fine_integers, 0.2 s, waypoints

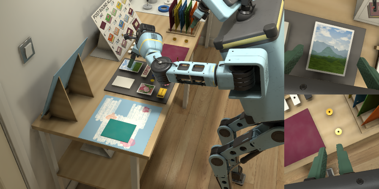R 413 -360 146, 36 -6 -93, -16 -99 1, 20. L 647 -12 68, 37 1 -93, 5 -100 1, 106. Base. Camera 25 1365 1144, 29 -69 -66, -93 -38 -1
41343,-35978,14583,30418,-2475,5774,2041,64719,-1220,6811,-30845,-752,-5860,10604,0,0,0

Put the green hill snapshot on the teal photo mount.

41346,-35979,14581,30417,-2477,5773,2041,65442,-1142,5010,-30846,-747,-5861,10604,14,16,1
